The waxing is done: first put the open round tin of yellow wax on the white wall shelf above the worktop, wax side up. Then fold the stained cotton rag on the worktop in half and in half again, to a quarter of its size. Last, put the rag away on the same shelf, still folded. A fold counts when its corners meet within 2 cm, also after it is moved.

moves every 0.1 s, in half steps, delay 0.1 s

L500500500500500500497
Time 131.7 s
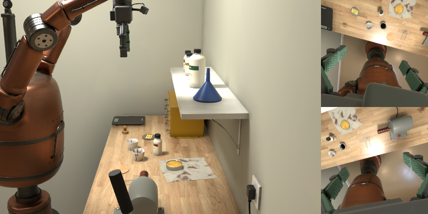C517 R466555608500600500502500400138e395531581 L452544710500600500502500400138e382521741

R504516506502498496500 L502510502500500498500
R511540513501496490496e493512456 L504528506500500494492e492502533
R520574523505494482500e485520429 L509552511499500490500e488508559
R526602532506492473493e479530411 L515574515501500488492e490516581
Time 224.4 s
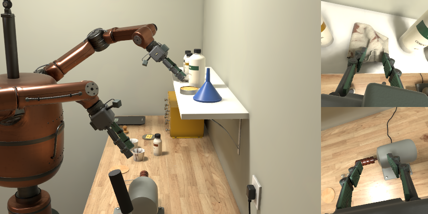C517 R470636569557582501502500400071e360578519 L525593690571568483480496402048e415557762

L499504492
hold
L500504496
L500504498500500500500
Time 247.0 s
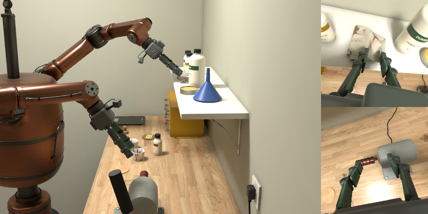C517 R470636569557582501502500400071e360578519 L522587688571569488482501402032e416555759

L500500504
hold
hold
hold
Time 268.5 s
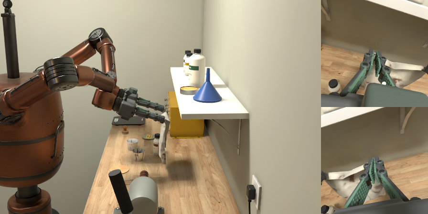C517 R503630635595532502502500400001e417566562 L502631677595531502502500400006e422558743

R590522501501500490500 L590520503501502490500
R584518502499500492500e528526524 L585516504501500492500
R576512500500500494500 L574512503
R568508501 L566508503500500496500e513522487
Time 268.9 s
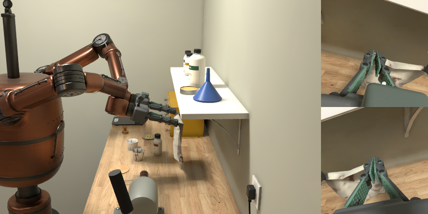C517 R517634635596527502502500400001e422571565 L517634677596527502502500400006e426564741

R562504501 L560506504
R558504502 L558504502
R558502500 L558504502
R558502502 L558502502
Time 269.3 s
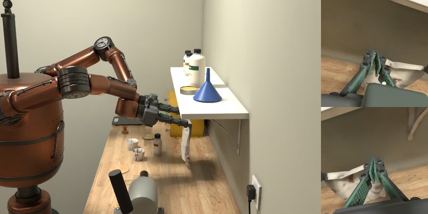C517 R528635635596526501501500400001e425574569 L527635677597526502502500400006e428568739

R558502502 L558502502
R556502502 L556502502
R556502502 L556502502
R554502500 L554502500
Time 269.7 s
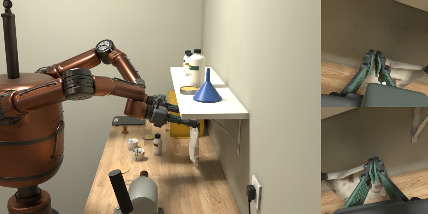C517 R537635635596526501501500400001e427577572 L536636677597526502502500400006e430571737

R552502500 L550502502
R536502499 L536500501
R518500501
L504498500
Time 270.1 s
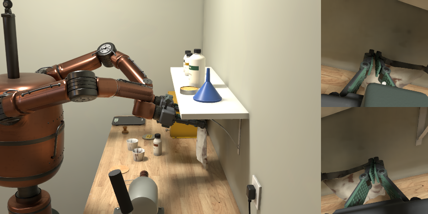C517 R544636635596526501501500400001e429579575 L543636678597526502502500400006e432574735

hold
hold
hold
hold
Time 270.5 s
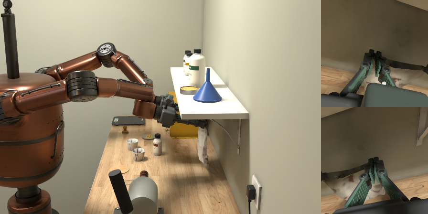C517 R544636635596526502502500400001e429579575 L543636678597526502502500400006e432574735

hold
hold
hold
hold
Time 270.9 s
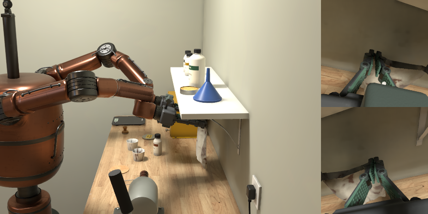C517 R544636635596526502502500400001e429579575 L543636678597526502502500400006e432574735

hold
hold
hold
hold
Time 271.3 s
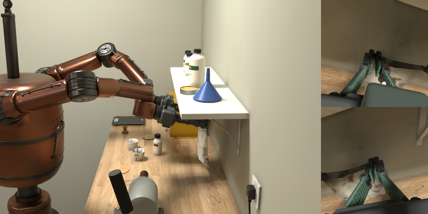C517 R544636635596526502502500400001e429579575 L543636678597526502502500400006e432574735

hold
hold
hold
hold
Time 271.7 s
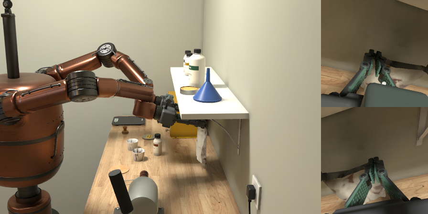C517 R544636635596526501502500400001e429579575 L543636678597526502502500400006e432574735

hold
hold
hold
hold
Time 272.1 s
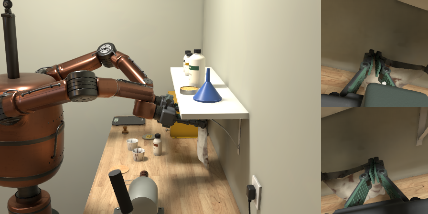C517 R544636635596526501502500400001e429579575 L543636678597526502502500400006e432574735

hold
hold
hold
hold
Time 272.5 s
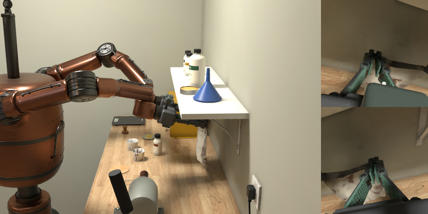C517 R544636635596526501502500400001e429579575 L543636678597526502502500400006e432574735

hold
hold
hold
R496514500 L496516500
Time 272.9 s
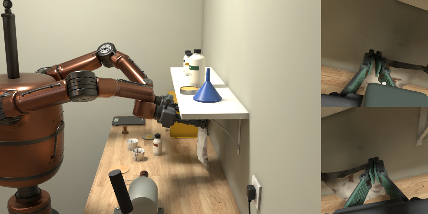C517 R544636635596526502502500400001e429579575 L543636678597526502502500400006e432574735

R494530500 L494532500
R490546501 L490546499
R486550499 L486550499
R478556500500500502500e506520500 L478554500500500502500
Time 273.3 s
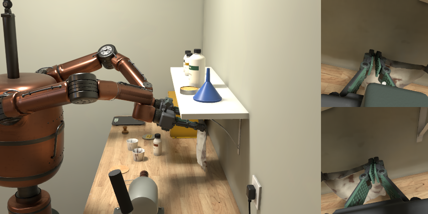C517 R543642635596526502502500400001e430582575 L542642677597526502502500400006e433577735

R470558498500500504500 L470558500500500506500
R462564501499500508500 L462564501499500508500
R458566499499500510500 L458566499499500510500
R454568499499500514500 L454568497499500514500
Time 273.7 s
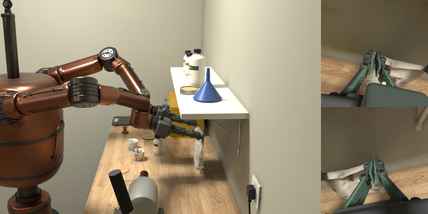C517 R538652635596530502502500400001e431585574 L537652677596530501502500400006e434581735

R450568498499500518500 L450568500499500518500
R446570498500500522500 L444570498500500522500
R442572498500500526500 L442570500500500526500
R440572500500500528500 L440572498500500528500
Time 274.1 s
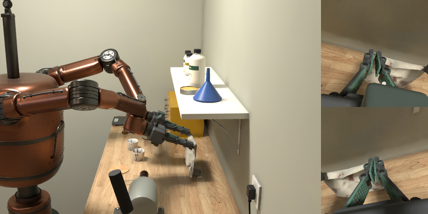C517 R530662635592538502502500400001e431586573 L529662677592538501502500400006e434582736

R438570499500500530500 L440570500500500530500
R436570501500500530500 L438572499500500530500
R436570499500500528500 L438570501500500528500e500504504
R436568501498500526500 L436568499500500526500
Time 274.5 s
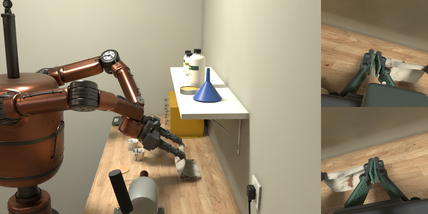C517 R519675635584554502502500400001e431587572 L518675677584554501502500400006e435584738

R438564499498500524500e500500500 L436564499500500526500
R438560499500500522500 L436560499500500522500
R438556499499500520500 L438556501499498520500
R436554501499500520500 L436554501499500520500
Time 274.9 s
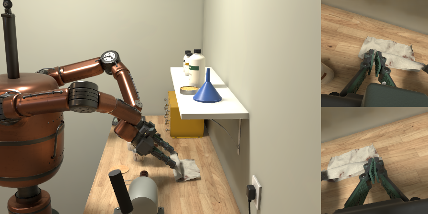C517 R509685635577564501502500400001e431588571 L508685677576565501502500400006e435586738

R438550499499500520500 L440550498499500520500
R444546498499500518500 L444546498499500516500
R452540500501500514500 L452540500499500512500
R460534499501500510500 L460534501501500510500
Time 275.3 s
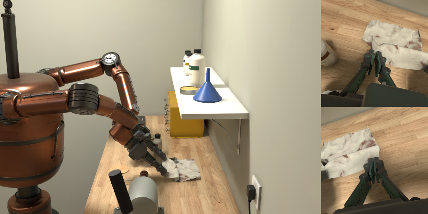C517 R500693635570572501502500400001e431590571 L499693677570571501502500400006e435588739

R466530501501500508500 L466528501501500510500
R476520500500500506500 L476520500
hold
hold
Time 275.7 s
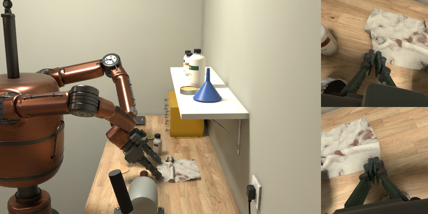C517 R495697635567574501502500400001e431591570 L494697677567574501502500400006e436589739

hold
hold
R498506504
R498514506500500500510
R498514502500500500508
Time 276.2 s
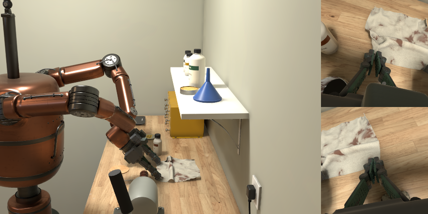C517 R495697635567574501502500400001e431591570 L494697677567574501502500400006e436589739

R500508496500500500511 L500498500500500500505
R499500490 L498496502
R499500486498500500512 L498494504500500500507
R499502484
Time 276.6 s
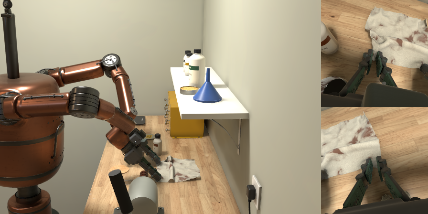C517 R495698634567574501502500400018e431592570 L494697677567574501502500400015e436589739

R499502484500500500510 L498496506
R499502484 L498490504
R499498484 L498484502
R499478490 L498476500
